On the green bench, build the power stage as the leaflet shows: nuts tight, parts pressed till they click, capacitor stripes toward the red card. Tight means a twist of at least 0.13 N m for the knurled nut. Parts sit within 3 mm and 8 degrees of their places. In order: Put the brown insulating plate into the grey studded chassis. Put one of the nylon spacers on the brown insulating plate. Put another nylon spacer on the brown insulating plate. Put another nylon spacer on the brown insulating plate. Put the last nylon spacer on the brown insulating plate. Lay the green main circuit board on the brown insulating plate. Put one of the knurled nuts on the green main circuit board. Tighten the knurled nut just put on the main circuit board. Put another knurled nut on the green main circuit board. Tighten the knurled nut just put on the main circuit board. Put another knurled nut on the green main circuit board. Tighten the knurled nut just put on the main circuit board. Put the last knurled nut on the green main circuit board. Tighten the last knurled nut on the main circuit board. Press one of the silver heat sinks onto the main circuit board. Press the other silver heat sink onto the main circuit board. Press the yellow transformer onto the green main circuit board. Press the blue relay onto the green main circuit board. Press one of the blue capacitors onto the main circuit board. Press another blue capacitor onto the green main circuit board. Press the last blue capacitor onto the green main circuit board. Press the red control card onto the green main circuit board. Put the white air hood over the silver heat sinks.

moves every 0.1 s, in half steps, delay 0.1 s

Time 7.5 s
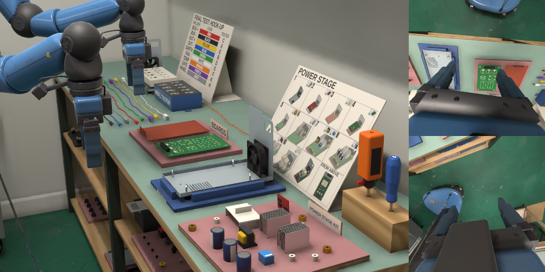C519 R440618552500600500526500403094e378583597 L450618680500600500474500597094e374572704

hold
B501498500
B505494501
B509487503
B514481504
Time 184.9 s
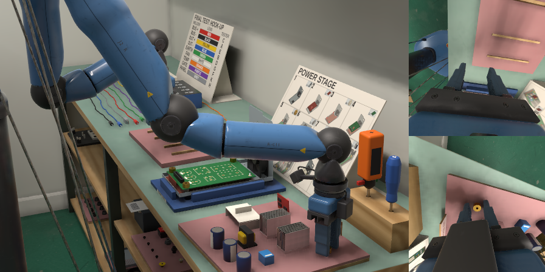C519 R559674551499600500437499422031e481600557 L463647695500600500593500536050e395611659

hold
hold
hold
R500494500
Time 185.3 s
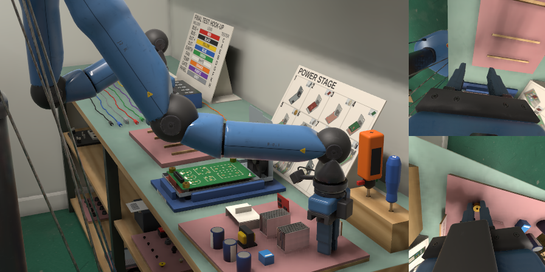C519 R559674551499600500437499422017e481600557 L463647695500600500593500536050e395611659

R500484500
R500462500
R500436500
R500410500
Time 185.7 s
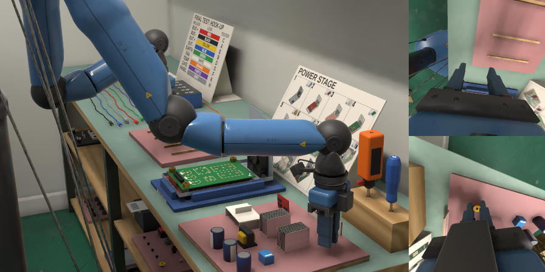C519 R559665551500600500437500422017e480601557 L463647695500600500593500536050e395611659

R498398506500496500500
R485418536500476500500
R473448568502452501500
R467476583500430503500
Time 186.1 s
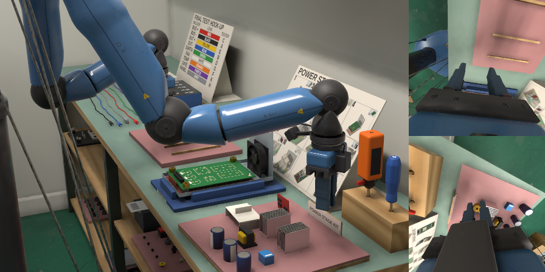C519 R557649557500600500448500414017e479601559 L463647695500600500593500536050e395611659

R465494589499414502500
R467502586500410500500
R470500578502410501500
R471500574502408501500
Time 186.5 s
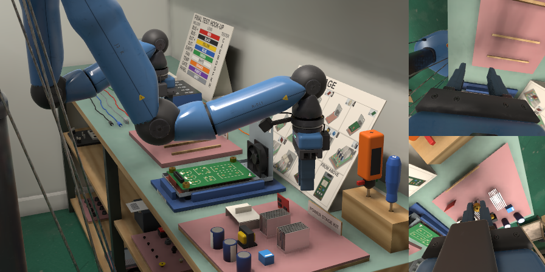C519 R549647578500600499519499402017e472604566 L463647695500600500593500536050e395611659

R472500569502408501500
R472500569500410500500
R473500568500410500500
R475500566502410501500
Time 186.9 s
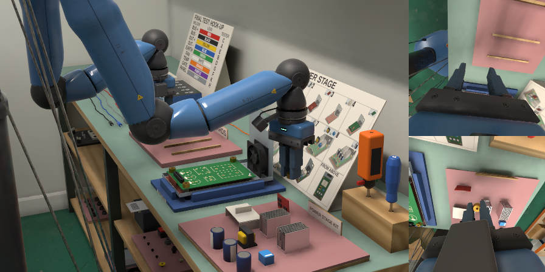C519 R544647591500600499573499431017e469605569 L463647695500600500593500536050e395611659

R475498566502410501500
R473498568500408500500
R473500568500410500500
R472500569502410501500
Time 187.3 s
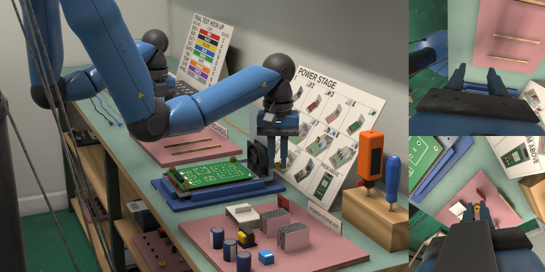C519 R538647606500600499600500495017e467605573 L463647695500600500593500536050e395611659

R472500572502410501500
R470500578500408500500
R468500581500410500500
R465498589502410501500
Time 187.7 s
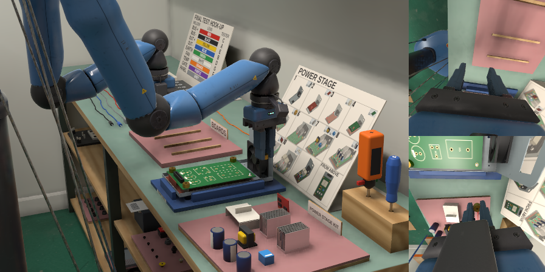C519 R530647626500600499574501567017e467604581 L463647695500600500593500536050e395611659

R464506593502416501500
R475540566502448501500
R487574533503480500500
R496574509
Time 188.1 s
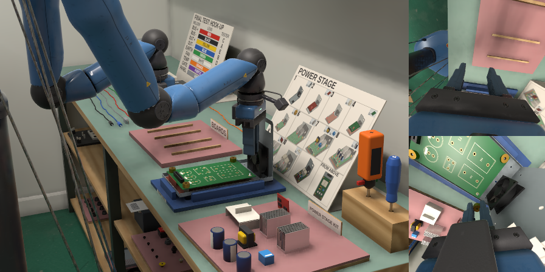C519 R525656641499600499540501592017e466602587 L463647695500600500593500536050e395611659

R498554499501500498500
R500528497
R500508497
hold
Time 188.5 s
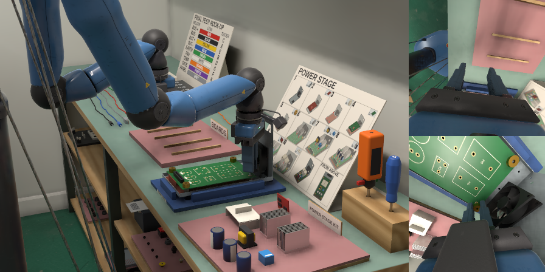C519 R525663640500600500539500592017e466603586 L463647695500600500593500536050e395611659

R500500500
hold
R500502500
R501506498
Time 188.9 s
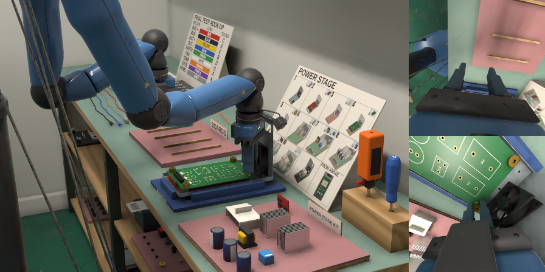C519 R525663640500600500539500592017e466603586 L463647695500600500593500536050e395611659

R500508500
R500508500
R498508499
R500508500500508500500
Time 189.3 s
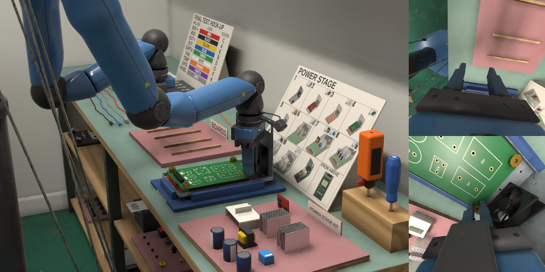C519 R525666640500600500540500592017e466603586 L463647695500600500593500536050e395611659

R500504500500550500500
R500504500500594500500
R500504500500612500500
R500504500500618500500
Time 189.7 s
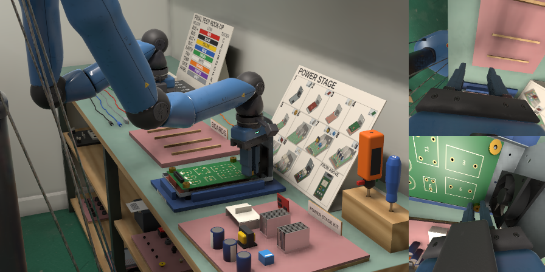C519 R525666640500600500578500563017e466603586 L463647695500600500593500536050e395611659

R500504500500618500500
R500504500500618500500
R500504500500616500500
R500504500500616500500
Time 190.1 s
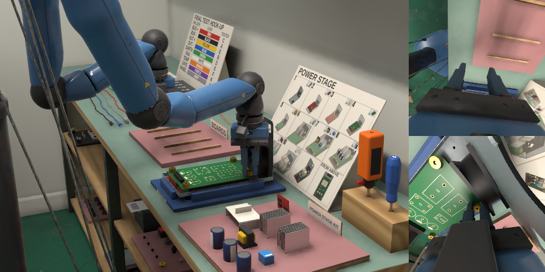C519 R525666640500600500598500479017e466603586 L463647695500600500593500536050e395611659

R500504500500618500500
R500504500500618500500
R500504500500618500500
R500504500500618500500
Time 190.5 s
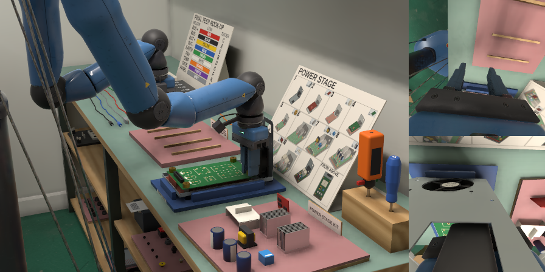C519 R525666640500600500545500411017e466602587 L463647695500600500593500536050e395611659

R500504500500618500500
R500504500500618500500
R499504502500616500500
R499504502500618500500
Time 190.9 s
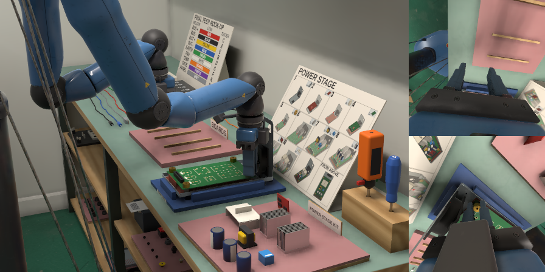C519 R525666640500600500448500414017e466602586 L463647695500600500593500536050e395611659

R499504502500618500500
R499504502500608500500
R499504502500568500500
R499504502500524500500
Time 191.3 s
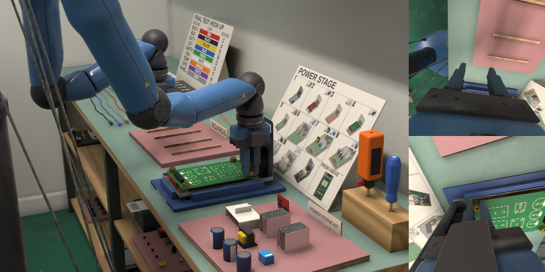C519 R525666640500600500404500471016e466603586 L463647695500600500593500536050e395611659

hold
hold
R500500500
hold
hold
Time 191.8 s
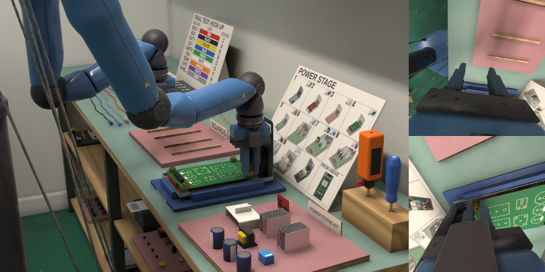C519 R525666640500600500404500473016e466603586 L463647695500600500593500536050e395611659

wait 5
R500500500500500500510
R500500500500500500507
hold
hold
hold
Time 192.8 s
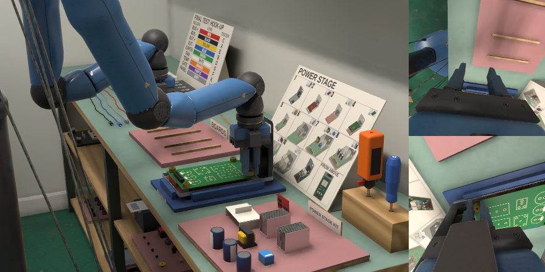C519 R525666640500600500404500473022e466603586 L463647695500600500593500536050e395611659

hold
R498496499500490500500
R496490499500446500500
R496486499500402500500
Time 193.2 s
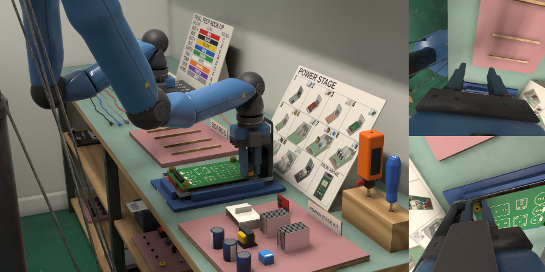C519 R525666640500600500405500470023e466603586 L463647695500600500593500536050e395611659

R497490500500386500500
R498496499502384501500
R498500499499384502500
R500500500500386500500
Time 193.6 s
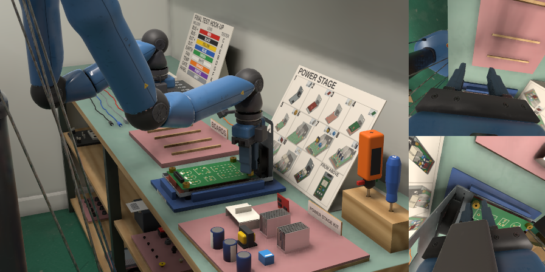C519 R524664640500600500467500406023e465603586 L463647695500600500593500536050e395611659

R500500500500384500500
R500500500500384500500
R500498500500384500500
R500498500500384500500
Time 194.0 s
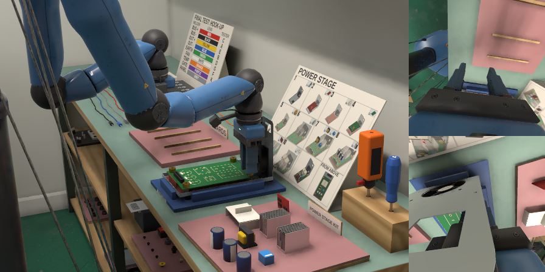C519 R524664640500600500553500415023e465603586 L463647695500600500593500536050e395611659

R500500500500384500500
R500500500500384500500
R500500500500384500500
R500500500500384500500
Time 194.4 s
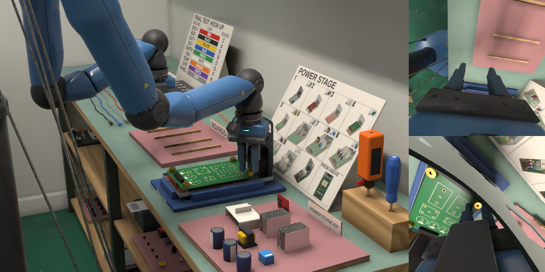C519 R524664640500600500599500488023e465603586 L463647695500600500593500536050e395611659

R500500500500384500500
R500500500500384500500
R502506501500384500500
R503512502500394500486
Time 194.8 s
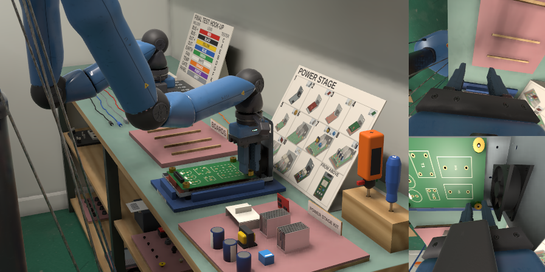C519 R524664640500600500572500570023e466603586 L463647695500600500593500536050e395611659

R504508501500438500500
R503502500500480500500
R500500500
hold
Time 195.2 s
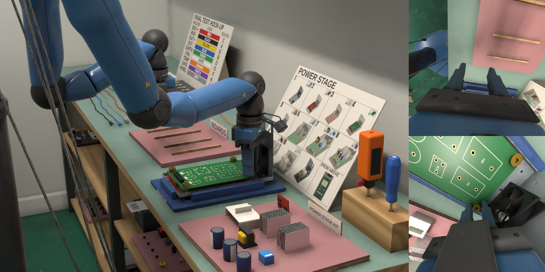C519 R525666640500600499539501592017e466602587 L463647695500600500593500536050e395611659

hold
R499500502500512500500
R499500502500554500500
R499500502500596500500
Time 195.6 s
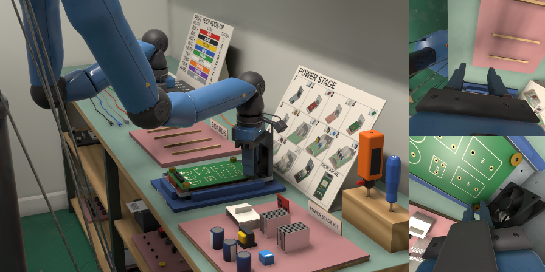C519 R525666640500600499548501588016e466602587 L463647695500600500593500536050e395611659

R500500500500614500500
R499500502500618500500
R499500502500618500500
R499500502500616500500
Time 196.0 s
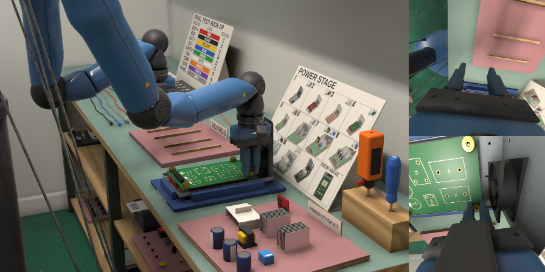C519 R525666640500600500598501521016e466602586 L463647695500600500593500536050e395611659

R499500502500616500500
R500500500500616500500
R500500500500616500500
R500500500500616500500
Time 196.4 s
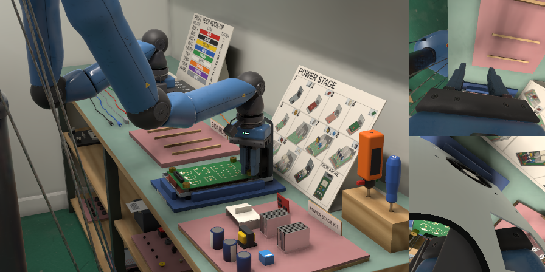C519 R525666640500600500577500437016e466603586 L463647695500600500593500536050e395611659

R500500500500616500500
R500500500500616500500
R500500500500616500500
R500500500500616500500
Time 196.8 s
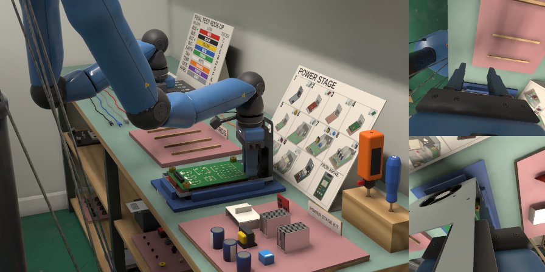C519 R525666640500600500499500400016e466603586 L463647695500600500593500536050e395611659

R500500500499618502500
R500500500499616502500
R500500500498616499500
R500500500498606499500
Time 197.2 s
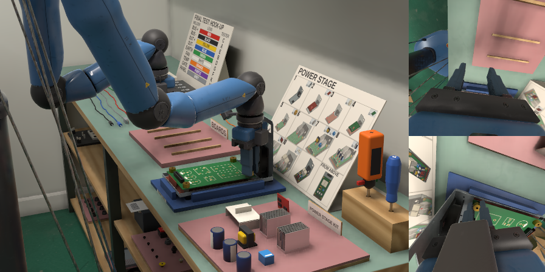C519 R525666640500600500421500438016e466603586 L463647695500600500593500536050e395611659

R500500500500562500500
hold
R500500500500502500500
hold
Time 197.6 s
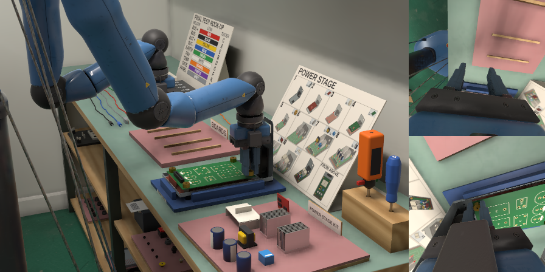C519 R525666640500600500404500473016e466603586 L463647695500600500593500536050e395611659

R500500500500500500510
R500500500500500500507
hold
hold
R498498499500488500500
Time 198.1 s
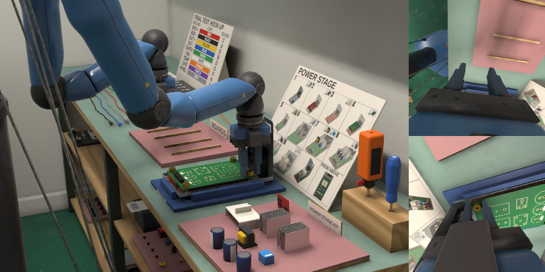C519 R525666640500600500404500473026e466603586 L463647695500600500593500536050e395611659

R497492498500446500500
R494486498500404500500
R496490499500386500500
R498496499500384500500
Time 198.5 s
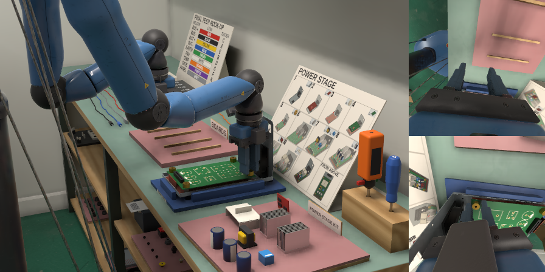C519 R524664640500600500438500422023e465603586 L463647695500600500593500536050e395611659

R500500500500384500500
R500500500500384500500
R500500500500384500500
R500500500499384502500
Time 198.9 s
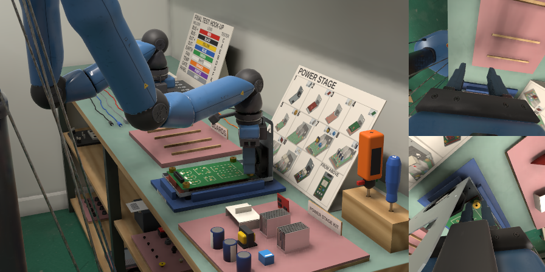C519 R524664640500600500511500401023e465603586 L463647695500600500593500536050e395611659

R500500500499384502500
R500498500500384500500
R500498500500384500500
R500500500500384500500
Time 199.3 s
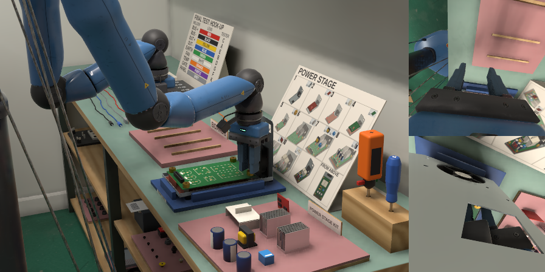C519 R524664640500600500584500446023e465603586 L463647695500600500593500536050e395611659

R500500500502384501500
R500500500502384501500
R500500500500384500500
R500502500501384498500
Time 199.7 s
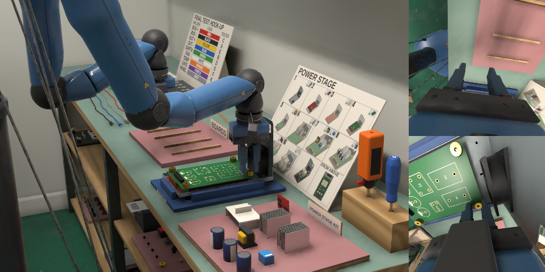C519 R524664640499600500591501542023e466603586 L463647695500600500593500536050e395611659

R502508501500382500500
R503512502500394500486
R503508502500438500500
hold
